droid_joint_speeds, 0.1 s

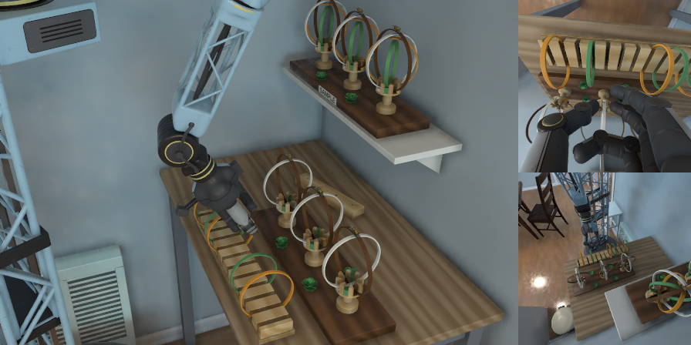R joints 60 75 -4 130 -28 -53 -106, 335 -356 202, 48 -18 -86, 36 93 1, 16, tips 0 -21 176, 30 18 178, 0 19 178, -30 -25 119. Torso joints 946. Base. Camera -366 -1114 949, 60 61 -51, 71 -70 0

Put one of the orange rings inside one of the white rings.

[-0.41, 0.14, 0.09, 0.22, 0.59, -0.11, -0.08, 0.89, 0.000, 0.000, 0.000, 0.000, 0.000, 0.000, 0.000, 0.000, 0.000, 0.000, 0.000, 0.000, -0.001, 0.000, 0.000, 0.00]
